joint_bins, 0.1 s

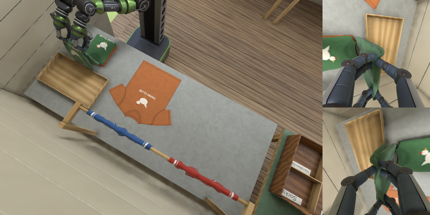R joints -13 21 101 -16 -61 -162, 701 -124 261, 37 0 -93, -92 9 -37, 1, tips 0 -6 144, 12 11 146, -12 12 146. L joints -25 26 91 -22 -59 -159, 704 -8 262, 37 -1 -93, 92 -8 37, 0, tips 0 6 143, 12 -8 146, -12 -11 145. Torso joints 716. Base. Camera 1002 647 1157, -23 -7 -97, -48 87 5

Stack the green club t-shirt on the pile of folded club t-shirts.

127 124 130 126 133 131 1 128 128 128 128 128 128 128 128 128 127 123 131 124 133 132 0 128 128 128 128 128 128 128 128 128 128 128 128 128
